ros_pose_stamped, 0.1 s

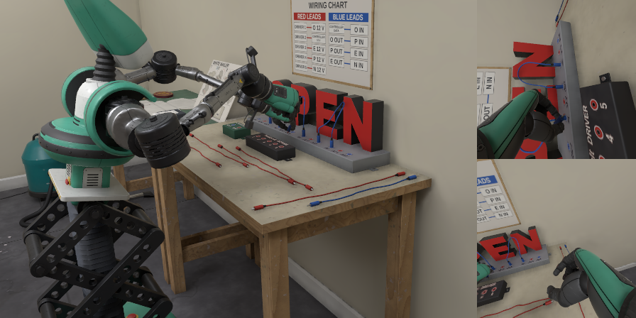R 517 -284 252, 36 60 -72, 86 -51 0, 11, tips 15 28 124, 16 66 125, 6 43 74, -10 40 66, -22 39 59. L 737 55 95, 55 44 -71, -66 75 -4, 0, tips 15 -37 124, 16 -59 125, 7 -45 63, -10 -43 56, -22 -42 51. Base. Camera -224 -1492 578, 41 86 -31, 89 -45 -6
right_pose: {position: {x: 0.5172, y: -0.2840, z: 0.2516}, orientation: {x: -0.806, y: -0.456, z: -0.328, w: 0.186}}
right_gripper: {position: 0.0113}
right_thumb: {thumb_x: 0.0151, thumb_y: 0.0281, thumb_z: 0.1243}
right_index: {index_x: 0.0156, index_y: 0.0656, index_z: 0.1250}
right_middle: {middle_x: 0.0059, middle_y: 0.0432, middle_z: 0.0740}
right_ring: {ring_x: -0.0101, ring_y: 0.0401, ring_z: 0.0658}
right_little: {little_x: -0.0216, little_y: 0.0392, little_z: 0.0595}
left_pose: {position: {x: 0.7373, y: 0.0552, z: 0.0948}, orientation: {x: -0.334, y: 0.862, z: 0.117, w: 0.364}}
left_gripper: {position: 0.0000}
left_thumb: {thumb_x: 0.0150, thumb_y: -0.0370, thumb_z: 0.1244}
left_index: {index_x: 0.0157, index_y: -0.0586, index_z: 0.1255}
left_middle: {middle_x: 0.0068, middle_y: -0.0449, middle_z: 0.0628}
left_ring: {ring_x: -0.0102, ring_y: -0.0428, ring_z: 0.0558}
left_little: {little_x: -0.0219, little_y: -0.0416, little_z: 0.0505}
base: {forward: 0.0000, left: 0.0000, turn_left: 0.000}

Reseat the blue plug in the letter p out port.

right_pose: {position: {x: 0.5172, y: -0.2840, z: 0.2513}, orientation: {x: -0.806, y: -0.456, z: -0.328, w: 0.186}}
right_gripper: {position: 0.0117}
right_thumb: {thumb_x: 0.0150, thumb_y: 0.0282, thumb_z: 0.1241}
right_index: {index_x: 0.0154, index_y: 0.0653, index_z: 0.1250}
right_middle: {middle_x: 0.0057, middle_y: 0.0432, middle_z: 0.0744}
right_ring: {ring_x: -0.0102, ring_y: 0.0401, ring_z: 0.0658}
right_little: {little_x: -0.0213, little_y: 0.0392, little_z: 0.0596}
left_pose: {position: {x: 0.7128, y: 0.0141, z: 0.0861}, orientation: {x: -0.337, y: 0.861, z: 0.120, w: 0.362}}
left_thumb: {thumb_x: 0.0168, thumb_y: -0.0512, thumb_z: 0.1198}
left_index: {index_x: 0.0187, index_y: -0.0449, index_z: 0.1207}
left_ring: {ring_x: -0.0105, ring_y: -0.0430, ring_z: 0.0557}
left_little: {little_x: -0.0215, little_y: -0.0416, little_z: 0.0504}
base: {forward: -0.0001, left: 0.0000, turn_left: 0.000}
